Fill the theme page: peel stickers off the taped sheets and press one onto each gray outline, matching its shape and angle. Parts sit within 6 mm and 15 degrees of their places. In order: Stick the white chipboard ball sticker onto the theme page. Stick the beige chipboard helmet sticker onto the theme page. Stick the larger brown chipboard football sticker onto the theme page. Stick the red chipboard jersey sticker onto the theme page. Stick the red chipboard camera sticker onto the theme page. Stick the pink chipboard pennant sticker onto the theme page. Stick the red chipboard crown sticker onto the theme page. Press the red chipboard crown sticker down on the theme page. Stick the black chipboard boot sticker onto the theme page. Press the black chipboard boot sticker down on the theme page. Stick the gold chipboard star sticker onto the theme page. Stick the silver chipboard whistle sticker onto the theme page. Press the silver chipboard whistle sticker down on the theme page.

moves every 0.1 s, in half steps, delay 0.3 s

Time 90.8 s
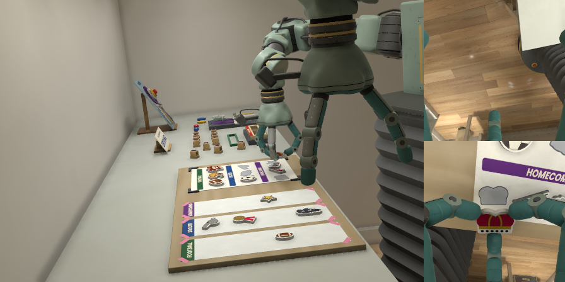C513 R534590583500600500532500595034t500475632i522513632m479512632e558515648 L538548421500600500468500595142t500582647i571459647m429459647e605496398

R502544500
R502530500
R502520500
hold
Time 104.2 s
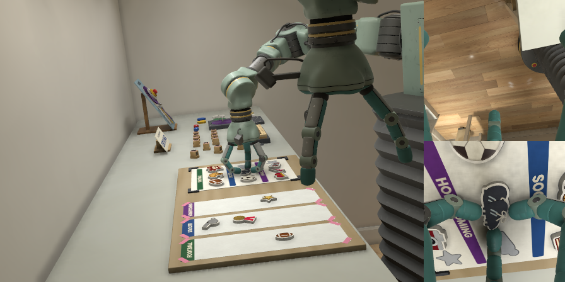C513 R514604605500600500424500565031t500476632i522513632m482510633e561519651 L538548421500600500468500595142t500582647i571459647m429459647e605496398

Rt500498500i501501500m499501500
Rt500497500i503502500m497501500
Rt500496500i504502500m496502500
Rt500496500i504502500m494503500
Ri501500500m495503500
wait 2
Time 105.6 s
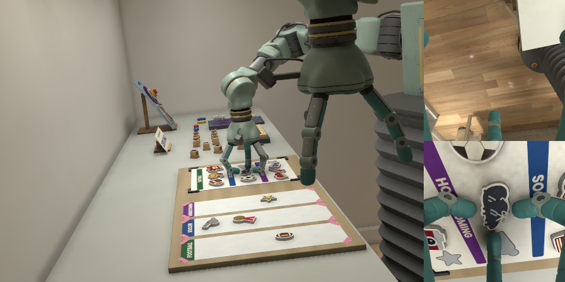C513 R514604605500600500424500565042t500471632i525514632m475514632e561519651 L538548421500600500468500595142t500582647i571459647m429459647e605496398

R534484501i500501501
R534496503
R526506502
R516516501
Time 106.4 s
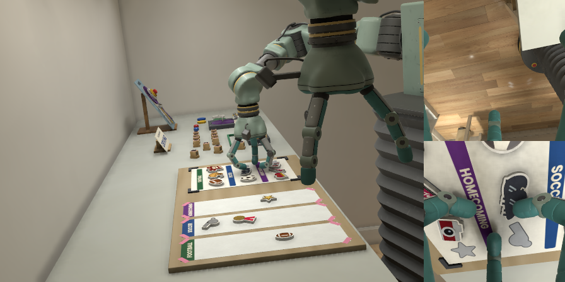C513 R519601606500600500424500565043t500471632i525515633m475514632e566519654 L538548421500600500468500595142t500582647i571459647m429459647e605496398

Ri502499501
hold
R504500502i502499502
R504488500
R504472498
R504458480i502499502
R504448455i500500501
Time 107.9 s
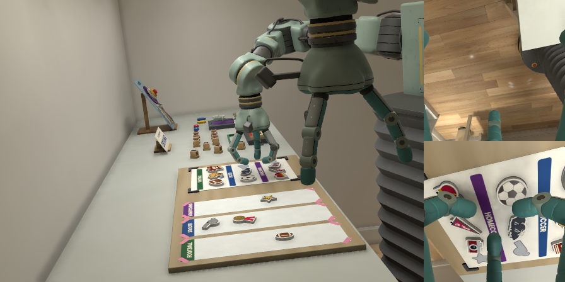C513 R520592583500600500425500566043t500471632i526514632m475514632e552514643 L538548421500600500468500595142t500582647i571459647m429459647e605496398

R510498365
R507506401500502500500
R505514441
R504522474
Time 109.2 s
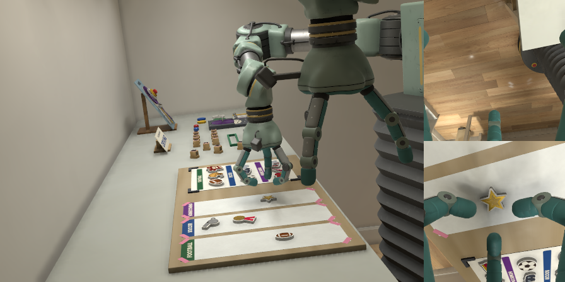C513 R522593542500600500427500568043t500471632i526514632m475514632e529515610 L538548420500600500468500595142t500582647i571459647m429459647e605496398

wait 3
R500512500
R500526500
R500540498
R500544500
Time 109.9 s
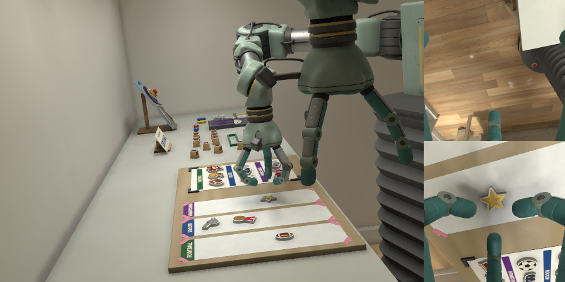C513 R522593542500600500427500568043t500471632i526514632m475514632e529515610 L538548420500600500468500595142t500582647i571459647m429459647e605496398

R500540500
R500534502
R502526502
R502520502
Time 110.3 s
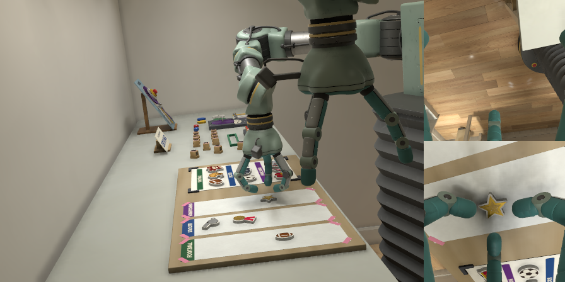C513 R522597542500600500427500568043t500471632i526514632m475514632e529518609 L538548420500600500468500595142t500582647i571459647m429459647e605496398

hold
hold
R502500500
hold
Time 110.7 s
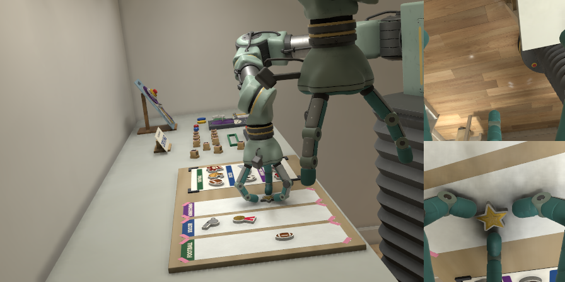C513 R521603542500600500427500568043t500471632i526514632m475514632e529521609 L538548420500600500468500595142t500582647i571459647m429459647e605496398

Ri500501501
Rm500501501
Rt500506501i496498501m504498501
hold
Rt500505500i496498500m504498500
Rt500503500i496497500m504497500
Rt500498500i496497500m500499500
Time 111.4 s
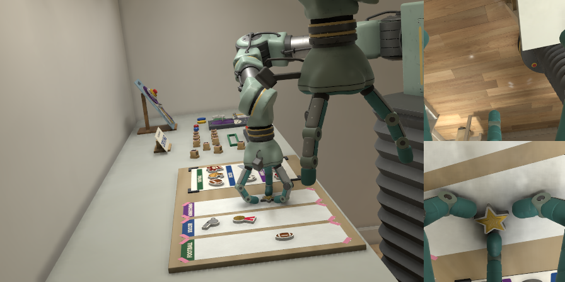C513 R521604542500600500427500568041t500472632i525514632m475514632e529521608 L538548420500600500468500595142t500582647i571459647m429459647e605496398

Ri496498500
Rt500500499i498499499m503498499
Rt500504498i496498497m506497497
Ri495498497m507497497
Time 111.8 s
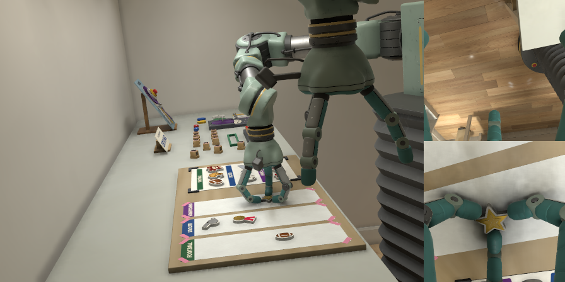C513 R521604542500600500427500568033t500476633i521512633m478513633e529521608 L538548420500600500468500595142t500582647i571459647m429459647e605496398

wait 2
R502494500m505497498
R502488500
R502476500
R502466504t500502499i496498498
R506454518
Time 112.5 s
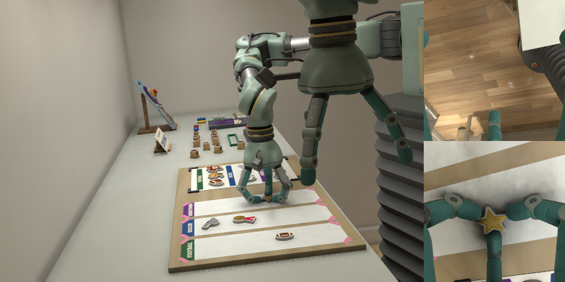C513 R521604542500600500427500568031t500476632i520511632m479512632e529522608 L538548420500600500468500595142t500582647i571459647m429459647e605496398

R507448539
R512446573
R517448607500498500500
R522454635
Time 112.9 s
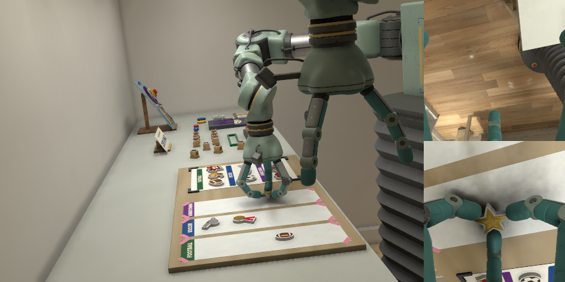C513 R522600543500600500427500568031t500476632i519511632m479512632e529519609 L538548420500600500468500595142t500582647i571459647m429459647e605496398

R523460649500496500500
R526466654
R526472658502496500500
R526478658502496500500
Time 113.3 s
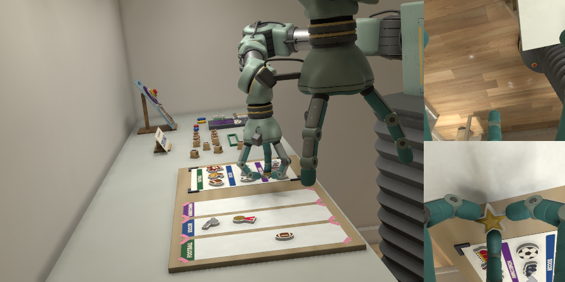C513 R523592556500600500426500568031t500476632i519511632m479512632e536514623 L538548420500600500468500595142t500582647i571459647m429459647e605496398

R526482658t500503498
R526486656500496500500
R528488656
R527492650500496500500
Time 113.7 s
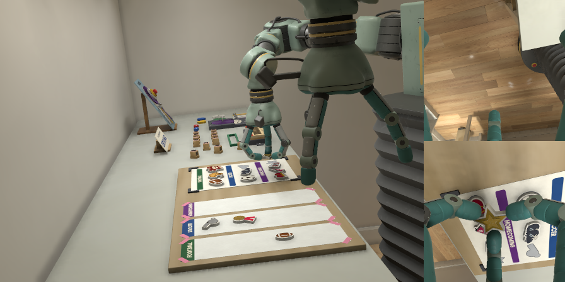C513 R526588578500600500425500566031t500476632i519511632m479512632e554514645 L538548421500600500468500595142t500582647i571459647m429459647e605496398

R524494640502496500500
R520500615
R515506585e560530517
R510516549
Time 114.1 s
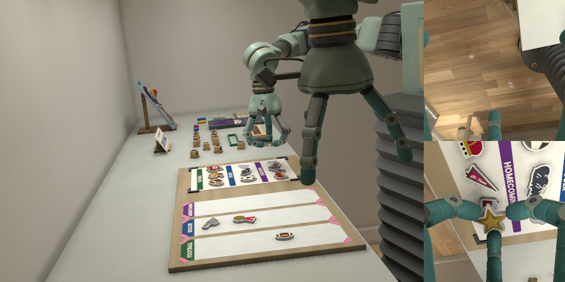C513 R531586605500600499424500565031t500476632i519511632m479512632e576521660 L538548421500600500468500595142t500582647i571459647m429459647e605496398

R506520524
R503516508
hold
R502502500
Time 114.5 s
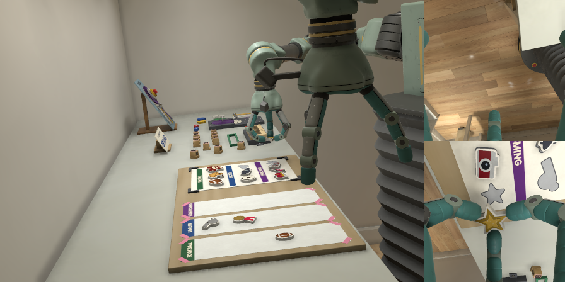C513 R533586620500600499423500564031t500476632i519511632m479512632e589526664 L538548421500600500468500595142t500582647i571459647m429459647e605496398

hold
hold
hold
hold
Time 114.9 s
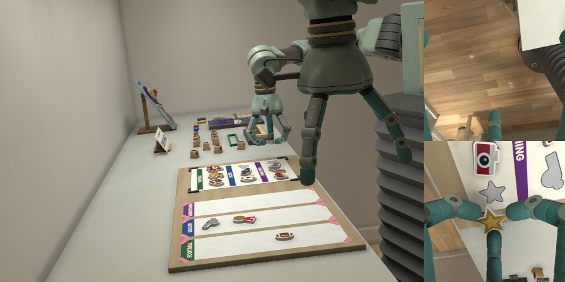C513 R533589622500600500423500564031t500476632i519511632m479512632e590527664 L538548421500600500468500595142t500582647i571459647m429459647e605496398

hold
R502496496
hold
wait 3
R504516500
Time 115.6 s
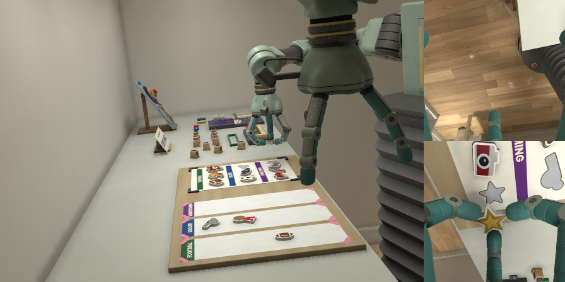C513 R533589622500600500423500564031t500476632i519511632m479512632e590527664 L538548421500600500468500595142t500582647i571459647m429459647e605496398

R502536498
R502556498
R502560498
R502554500
R504544500
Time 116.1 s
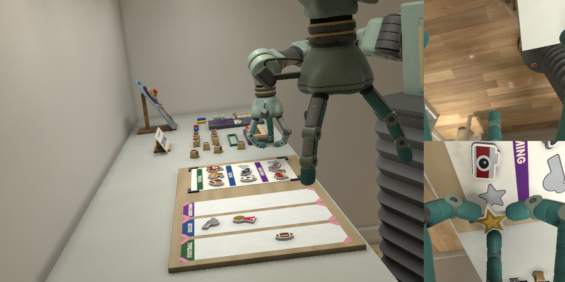C513 R533593622500600500423500564031t500476632i519511632m479512632e589527664 L538548421500600500468500595142t500582647i571459647m429459647e605496398

R504530500
R504520498
hold
hold
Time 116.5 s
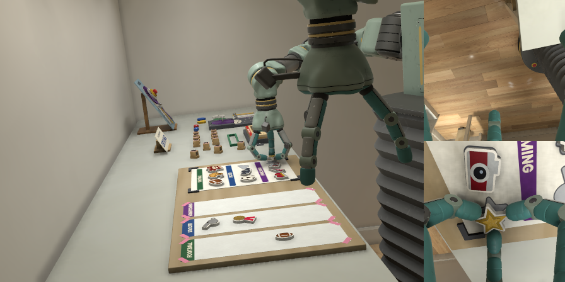C513 R533601622500600500423500564031t500476632i519511632m479512632e588526664 L538548421500600500468500595142t500582647i571459647m429459647e605496398

R502498500i495499498m505496497
hold
hold
Rt500501499i498499499m503498498
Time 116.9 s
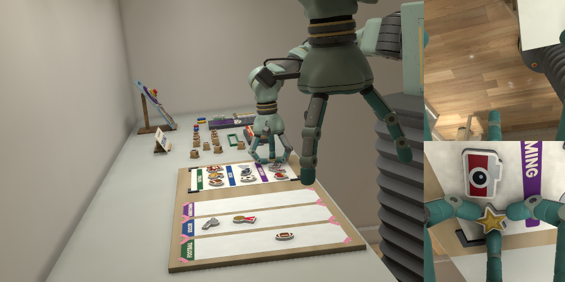C513 R533604622500600500423500564031t500476632i519511632m479512632e587526664 L538548421500600500468500595142t500582647i571459647m429459647e605496398

Rt500501500i500499500m501500500
Rt500499500i502501500m499501500
Rt500497500i503502500m498502500
Rt500496500i503502500m497502500
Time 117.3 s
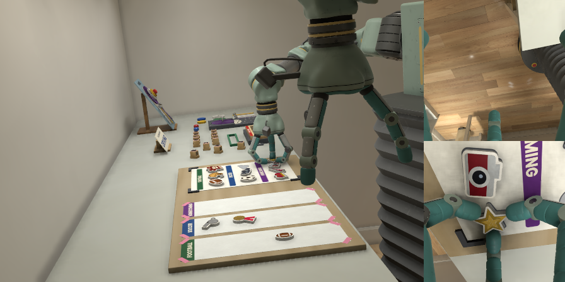C513 R533604622500600500423500564031t500476632i519511632m478511632e587526664 L538548421500600500468500595142t500582647i571459647m429459647e605496398

hold
Ri503502500
hold
hold
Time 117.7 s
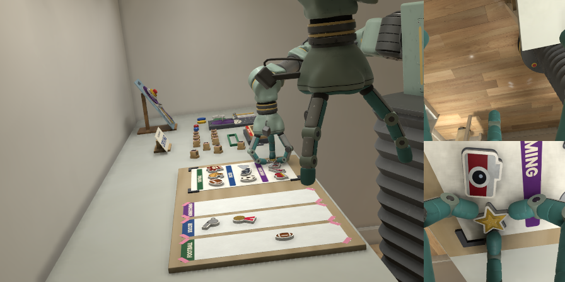C513 R533604622500600500423500564038t500472632i522513632m476513632e587526664 L538548421500600500468500595142t500582647i571459647m429459647e605496398

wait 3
R502490500
R502476500
R512470503
R529472510
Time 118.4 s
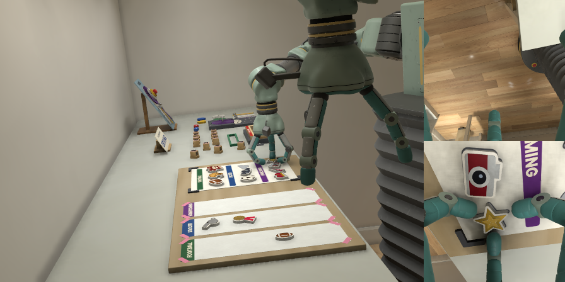C513 R533604622500600500423500564041t500471632i525514632m475514632e587526664 L538548421500600500468500595142t500582647i571459647m429459647e605496398

R543484512
R545496514
R537506511
R523516508
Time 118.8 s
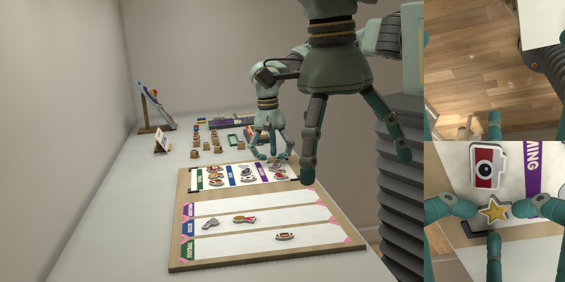C513 R535600622500600500423500564041t500471632i525514632m475514632e589527664 L538548421500600500468500595142t500582647i571459647m429459647e605496398

R510516503
R504512500
hold
Ri501501501
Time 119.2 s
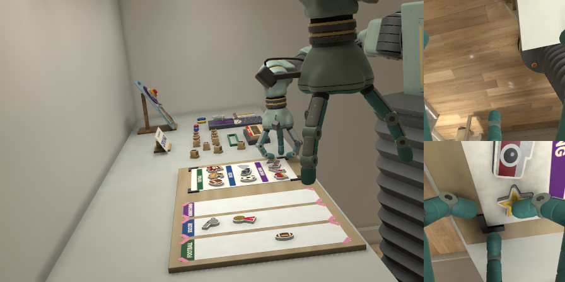C513 R540601624500600500423500564041t500471632i525514632m475514632e596528666 L538548421500600500468500595142t500582647i571459647m429459647e605496398

Ri501501502
hold
R502498500t500502500i499499502m502499500
R502486500t500503500i499499501m503499499
R502472498t500505499i496497499m506497498
R494462482500502498500i496497498m505497498
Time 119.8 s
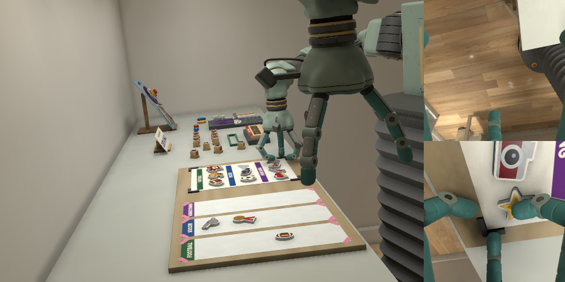C513 R540602624499600500423500564041t500471632i524514631m475514632e596528666 L538548421500600500468500595142t500582647i571459647m429459647e605496398

R485460461500506500500t500503499i496497498m504497498
R467462423500512500500t500498501i502501502m497502502
R452468388500518500500
R437470359500524500500
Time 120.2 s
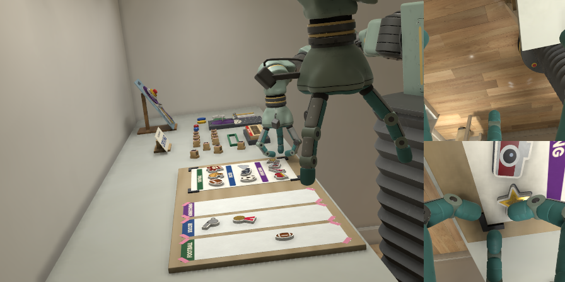C513 R540600624500600500423500564032t500476631i521512631m480512631e596528666 L538548421500600500468500595142t500582647i571459647m429459647e605496398

R430474343500526500500
R429476336500528500500
R429478332500528500500
R429482330498528500500
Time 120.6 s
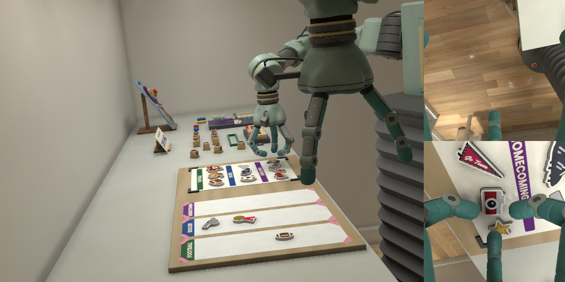C513 R532594607500600500430500571036t500474632i523513633m477513633e580523661 L538548421500600500468500595142t500582647i571459647m429459647e605496398

R429484330498528500500
R427486330498528502500
R427488332498528502500e388490343
R427490332498528502500e401494336
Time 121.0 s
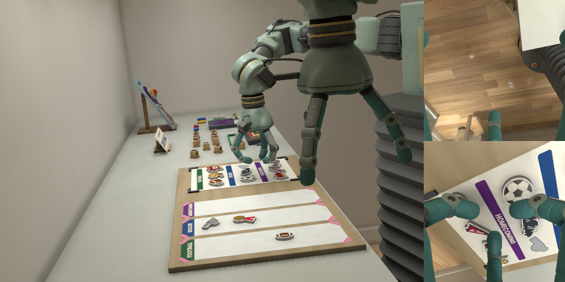C513 R520591581500600501441500581037t500474632i523513633m477513633e553515645 L538548421500600500468500595142t500582647i571459647m429459647e605496398

R427492332498528500500
R427492332498528500500
R429494334500526500500
R430494340500526502500
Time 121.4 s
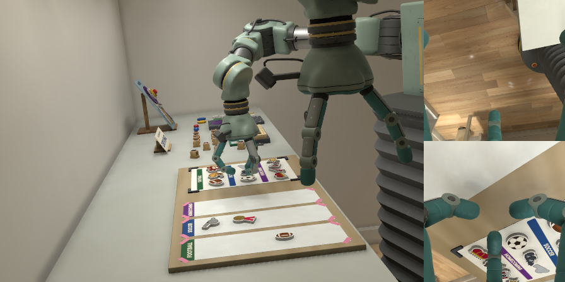C513 R508590555500600500454500589037t500474632i523513633m477513633e535513621 L538548420500600500468500595142t500582647i571459647m429459647e605496398

R437496351500524502500
R447500378498520502500
R462506411498514502500
R477516448498508502500
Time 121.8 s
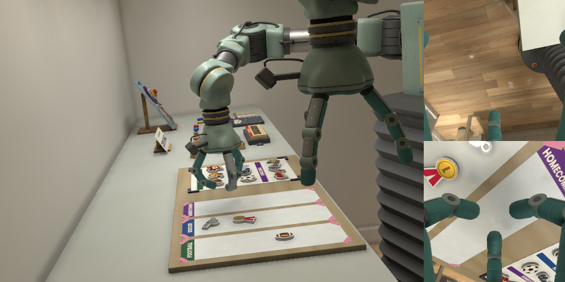C513 R498589532501600500466500594037t500474632i523513633m477513633e525514595 L538548420500600500468500595142t500582647i571459647m429459647e605496398

R490520477
R497518494
hold
hold
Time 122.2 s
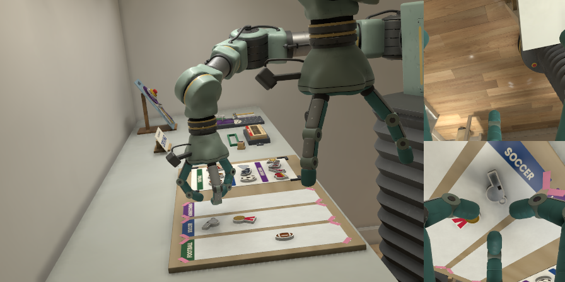C513 R490590515501600500475500597037t500474632i523513633m477513633e523516576 L538548420500600500468500595142t500582647i571459647m429459647e605496398

hold
hold
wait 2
R503498506
hold
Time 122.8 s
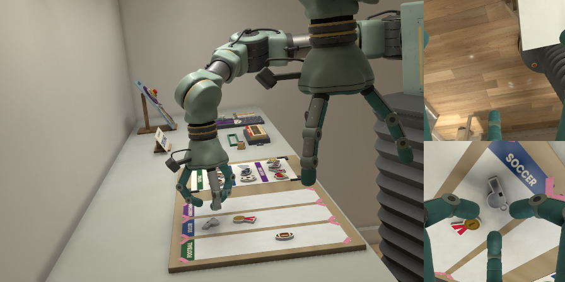C513 R490593514500600500475500597037t500474632i523513633m477513633e523518575 L538548420500600500468500595142t500582647i571459647m429459647e605496398

hold
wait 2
R502510502500502500500
R502524502500504500500
R502538500
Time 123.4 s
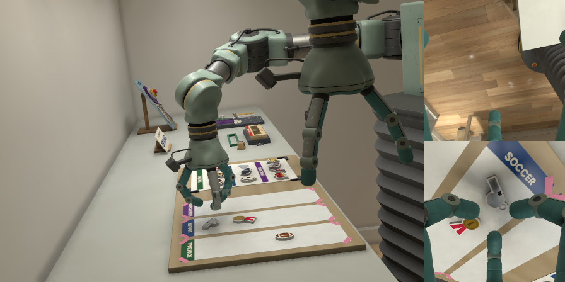C513 R490593514500600500475500597037t500474632i523513633m477513633e523518575 L538548420500600500468500595142t500582647i571459647m429459647e605496398

R502544500500504500500
R502542500
R502534502
R502526502
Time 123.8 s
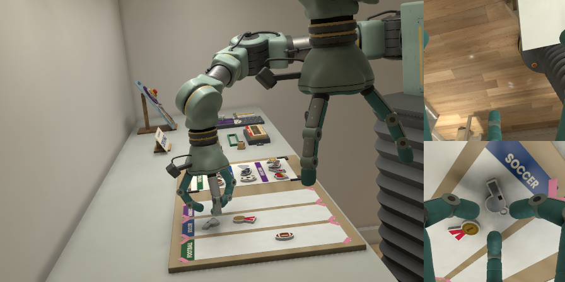C513 R490597514500600500477500597037t500474632i523513633m477513633e523520575 L538548420500600500468500595142t500582647i571459647m429459647e605496398

R502518502
R502510502
hold
hold
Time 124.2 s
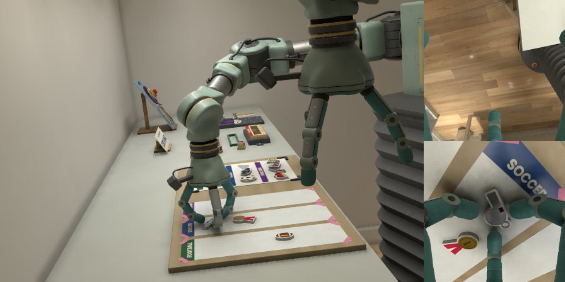C513 R490603514500600500478500597037t500474632i523513633m477513633e523524574 L538548420500600500468500595142t500582647i571459647m429459647e605496398

R502500502
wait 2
Rt500506500i496498500m504497500
hold
Ri496498500m504497500
Rt500503500i496498500m504498500
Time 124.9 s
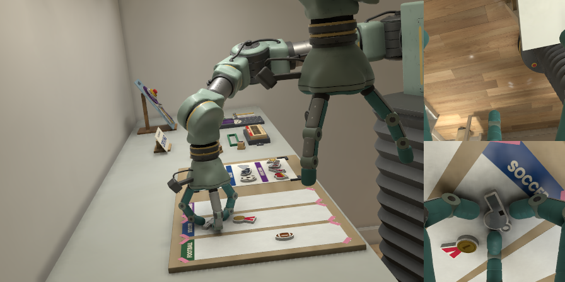C513 R490604514500600500478500598036t500474632i523513632m477513633e523525574 L538548420500600500468500595142t500582647i571459647m429459647e605496398

Rt500497500i496498500m504498500
Rt500498500i499500500m501500500
Rt500501499i497498498m503499498
Rt500504498i495497497m505498497
Ri495497497
hold
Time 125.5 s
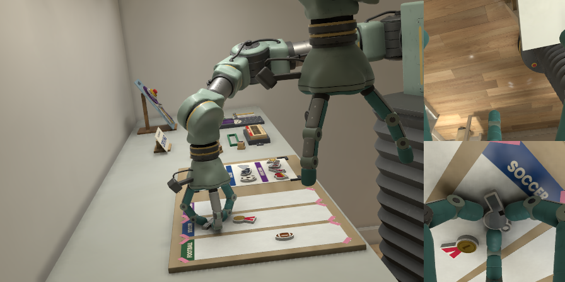C513 R490604514500600500478500597027t500478632i519510632m482510632e523525574 L538548420500600500468500595142t500582647i571459647m429459647e605496398

hold
Rt500502499i496498498m504498498
hold
hold
R502494502
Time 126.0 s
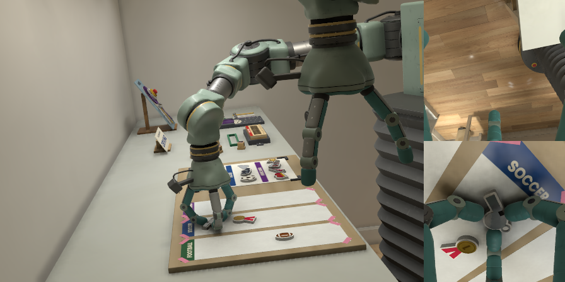C513 R490604514500600500478500597026t500479632i518510632m482510632e523525574 L538548420500600500468500595142t500582647i571459647m429459647e605496398

R502488502
R502476502
R503466506
R506458520500496500500t500501499i497499498m503499498
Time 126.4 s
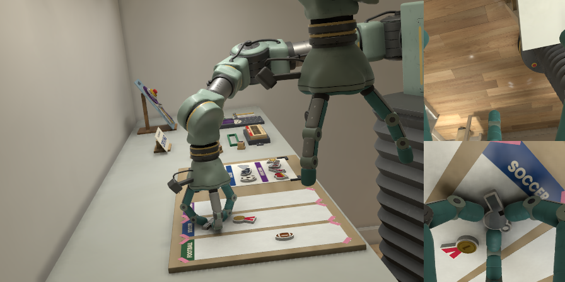C513 R490604514500600500478500597026t500479632i518510632m482510632e523525574 L538548420500600500468500595142t500582647i571459647m429459647e605496398

R510452541500492500500
R517452577500484500500i497499499
R526454608500478500500
R532460638500472500500
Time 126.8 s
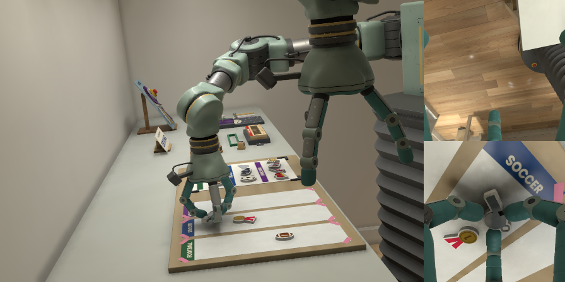C513 R490599515500600500477500597026t500479632i518510632m482509632e523523575 L538548420500600500468500595142t500582647i571459647m429459647e605496398

R535464651500468500500m503500499
R536468659500466500500t500502499i496498498
R536470661500466500500i495498498m504499498
R538474661500466498500i496498498
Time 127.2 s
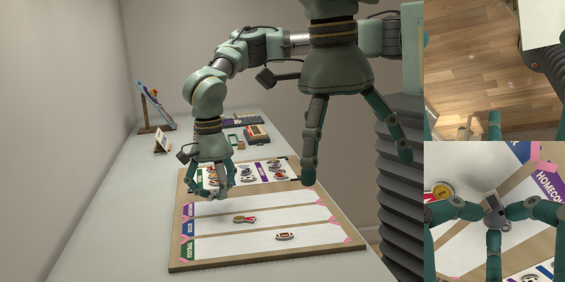C513 R493593531500600500466500594026t500479632i518510632m482509632e524517590 L538548420500600500468500595142t500582647i571459647m429459647e605496398

R538478661500466498500
R538482659502466498500
R538484659502466500500
R538488659502466500500i495498498
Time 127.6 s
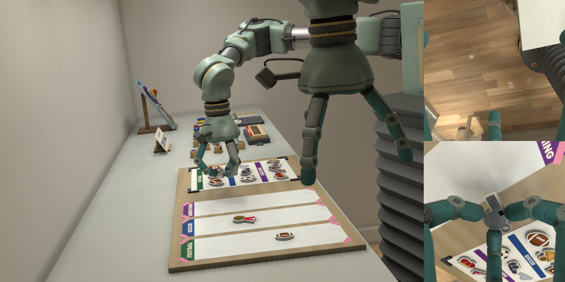C513 R499588556500600499449500586026t500479632i518510632m482510632e531512614 L538548420500600500468500595142t500582647i571459647m429459647e605496398

R538490659500466500500
R538492659500466500500m505498498
R538492659500466500500
R538494653502466500500
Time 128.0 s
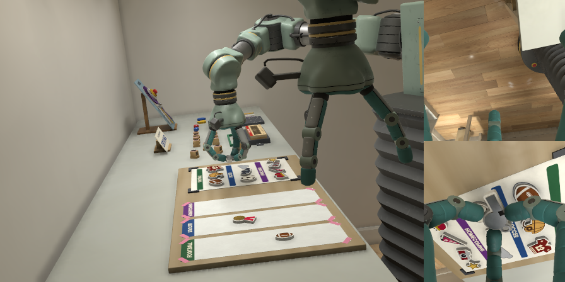C513 R504586581500600500434500575026t500479632i518510632m482510632e544511634 L538548421500600500468500595142t500582647i571459647m429459647e605496398

R535496644502468500500t500503499
R528502616502474498500
R522508586502480498500
R512516549i495498497
